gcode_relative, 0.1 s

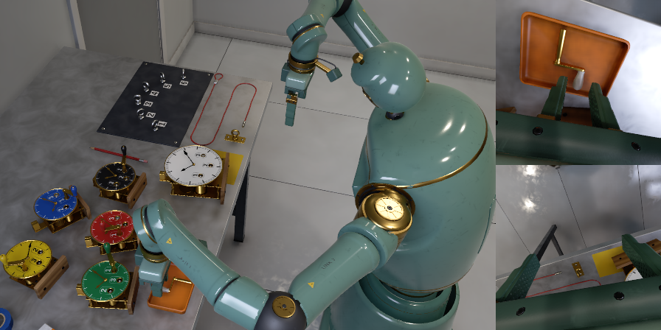R 407 -61 201, 0 0 -100, 0 100 0, 110. L 557 434 31, 3 1 -100, -15 99 1, 30. Camera 223 973 1009, 20 -69 -70, -94 -33 5

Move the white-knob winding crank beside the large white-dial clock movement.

T2 G91 G1 X-0.2 Y-0.1 Z-4.8
